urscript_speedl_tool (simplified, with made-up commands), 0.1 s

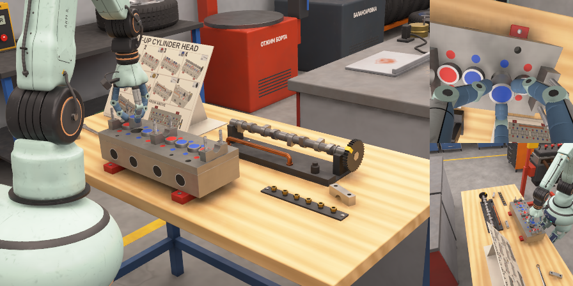R -251 511 1474, 0 100 0, -44 0 90, 28, tips 0 -21 146, 19 12 146, -19 11 146. Base. Camera 655, -2 38 92, 100 6 0

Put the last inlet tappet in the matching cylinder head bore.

speedl(in_tool([-0.007, 0.006, 0.050, 0.00, 0.00, 0.00]), a=5)
rq_move(231)
set_thumb([0.000, 0.000, 0.000])
set_index([0.000, 0.000, 0.000])
set_middle([0.000, 0.000, 0.000])
set_base([0.000, 0.000, 0.00])
